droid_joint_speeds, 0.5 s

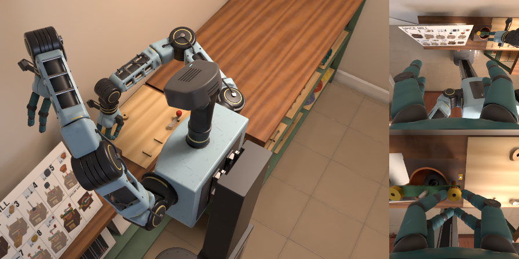R joints 105 30 -108 106 99 -76 163, 429 -72 166, 0 0 -100, 1 -100 0, 21, tips 18 -18 130, 19 19 131, -19 6 127, -19 -6 126. L joints 170 24 -138 71 -27 115 -61, 376 212 583, 0 0 -100, 0 -100 0, 112, tips 19 66 131, 19 -66 131, -19 -66 131, -19 66 131. Torso joints 775. Base. Camera -318 835 1572, 27 -59 -76, -85 -51 9

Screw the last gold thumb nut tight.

[-0.07, 0.10, 0.07, 0.00, -0.06, -0.06, -2.01, 0.74, 0.000, -0.008, 0.002, 0.000, 0.011, 0.001, 0.000, 0.024, 0.007, 0.000, -0.024, 0.007, 0.00, 0.00, 0.00, 0.00, 0.00, 0.00, 0.00, 0.00, 0.000, 0.000, 0.000, 0.000, 0.000, 0.000, 0.000, 0.000, 0.000, 0.000, 0.000, 0.000, 0.000, 0.000, 0.000, 0.000]
